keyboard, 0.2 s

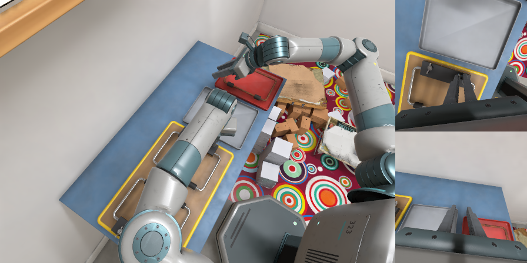R 101 607 567, -58 74 35, 51 0 86, 34. L 70 676 279, 0 100 0, 100 0 -8, 13. Camera 735, 2 90 43, 100 -3 0

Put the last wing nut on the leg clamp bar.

L> d1 f2 x13
